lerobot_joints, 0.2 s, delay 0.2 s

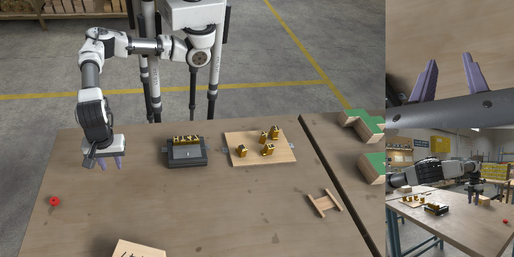R joints 100 103 -88 95 -77 90 10, 573 -413 959, 0 1 -100, -26 -97 -1, 36. Torso joints 612. Base. Camera 1070 -355 1623, -62 26 -74, 36 93 3
{"j1.pos": 99.5, "j2.pos": 102.7, "j3.pos": -88.5, "j4.pos": 94.8, "j5.pos": -76.8, "j6.pos": 90.4, "j7.pos": 10.3, "grip.pos": 32, "t1.pos": 612.0, "forward.pos": 0.0, "left.pos": 0.0, "turn_left.pos": 0.0}

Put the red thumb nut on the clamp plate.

{"j1.pos": 92.1, "j2.pos": 100.8, "j3.pos": -91.5, "j4.pos": 68.3, "j5.pos": -79.4, "j6.pos": 92.4, "j7.pos": -8.9, "grip.pos": 32, "t1.pos": 612.0, "forward.pos": 0.0, "left.pos": 0.0, "turn_left.pos": 0.0}
